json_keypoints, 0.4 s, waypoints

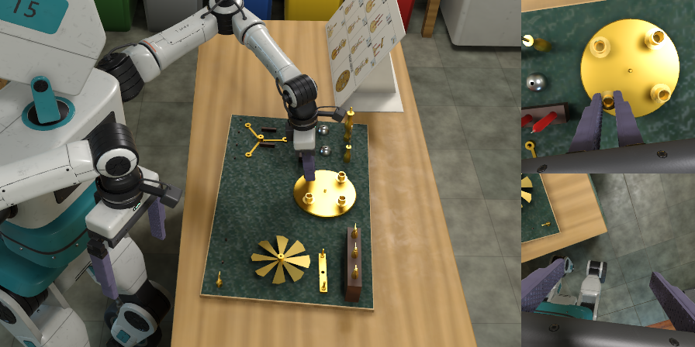R 396 -189 1197, 0 0 -100, 0 -100 0, 128. L 469 403 911, 14 7 -99, 41 -91 0, 18. Base. Camera 888 -716 2137, -31 62 -72, 88 47 2
{"right": {"points": [395.3, -189.1, 1317.5, 395.9, -114.7, 1197.7, 395.7, -262.7, 1197.2]}, "left": {"points": [451.7, 395.0, 1029.9, 476.7, 385.7, 911.4, 461.4, 420.0, 911.4]}, "base": [0.0, 0.0, 0.000]}

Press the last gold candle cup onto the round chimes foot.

{"right": {"points": [397.9, -187.7, 1317.1, 398.2, -113.5, 1197.2, 398.0, -261.5, 1196.9]}, "left": {"points": [453.7, 396.2, 1022.6, 472.6, 394.1, 903.7, 464.5, 412.7, 903.8]}, "base": [0.1, -0.1, 0.000]}
